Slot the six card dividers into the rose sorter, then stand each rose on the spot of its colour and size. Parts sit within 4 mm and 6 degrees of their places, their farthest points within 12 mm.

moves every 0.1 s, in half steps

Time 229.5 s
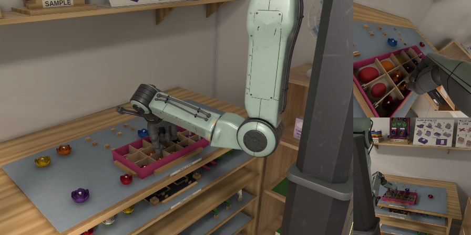C524 R486646503500600500541500591000t520544649i522568650m508553589r487549579e553596433

R500502500
R502512501
R502524501
R500528500
R500524500
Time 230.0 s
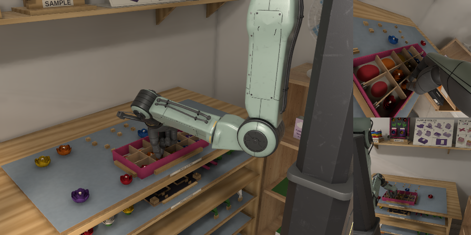C524 R486651503500600500541500591000t520544649i522568650m508553589r487549579e553596433

R500518500
R500514500
R500510497
R501504496
R502504494
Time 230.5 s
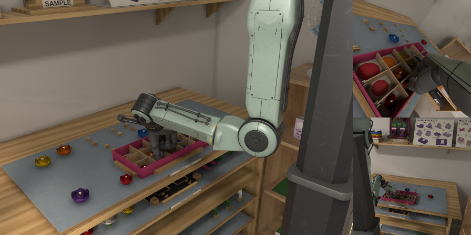C524 R486653503499600500541500591000t520545649i522568650m508553589r487549579e554596432

R502504491
hold
Rt499499500
R501498498
R501490498
